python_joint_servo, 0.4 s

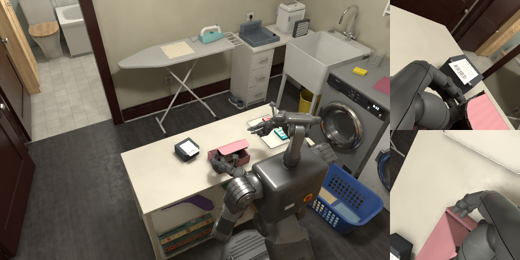R joints 31 29 -14 128 44 -102 133, 459 -148 1014, 41 81 -43, 36 -57 -74, 80, tips 15 -1 125, 24 94 125, 7 94 125, -10 40 66, -21 39 60. L joints 4 13 -45 122 -54 -77 144, 443 94 925, 90 -35 -27, -34 -94 8, 0, tips 15 -38 124, 23 -52 125, 5 -52 124, -10 -43 56, -22 -42 51. Torso joints 308. Base. Camera -550 685 2209, 67 -31 -68, -44 -90 -2
right.servo_j([0.532, 0.502, -0.241, 2.233, 0.764, -1.789, 2.327])
right.gripper.move(0.080)
right.move_thumb(0.015, -0.001, 0.125)
right.move_index(0.024, 0.094, 0.125)
right.move_middle(0.007, 0.094, 0.125)
right.move_ring(-0.010, 0.040, 0.066)
right.move_little(-0.021, 0.039, 0.060)
left.servo_j([0.071, 0.222, -0.790, 2.131, -0.950, -1.347, 2.517])
left.gripper.move(0.000)
left.move_thumb(0.015, -0.038, 0.124)
left.move_index(0.023, -0.052, 0.125)
left.move_middle(0.005, -0.052, 0.124)
left.move_ring(-0.010, -0.043, 0.056)
left.move_little(-0.022, -0.042, 0.051)
torso.move(0.308)
base.move(0.000, 0.000, 0.000)

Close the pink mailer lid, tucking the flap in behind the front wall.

right.servo_j([0.608, 0.473, -0.250, 2.230, 1.074, -1.731, 2.382])
right.move_thumb(0.015, -0.001, 0.124)
right.move_middle(0.006, 0.095, 0.125)
left.servo_j([0.072, 0.226, -0.790, 2.127, -0.939, -1.342, 2.515])
left.move_thumb(0.018, -0.054, 0.118)
left.move_index(0.022, -0.047, 0.123)
left.move_middle(0.005, -0.044, 0.119)
left.move_little(-0.021, -0.041, 0.052)
